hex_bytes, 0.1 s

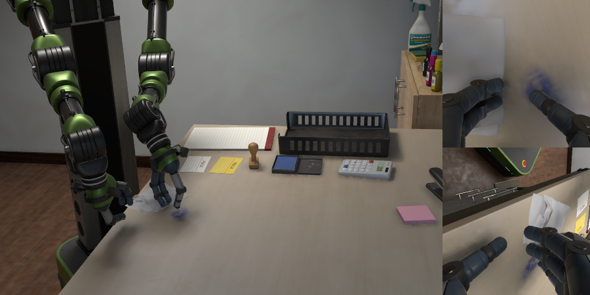R -287 668 1332, 27 73 63, 23 -68 69, 21, tips 0 -20 145, 12 18 146, -12 18 147. L -173 687 1401, 5 100 -5, 70 -7 -71, 30, tips 0 24 145, 12 -23 147, -12 -23 147. Camera 714, -2 36 93, 100 6 0

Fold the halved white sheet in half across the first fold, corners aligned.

800800800800800800D66800800800800800800800800800800800800800800800C30800800800800800800800800800
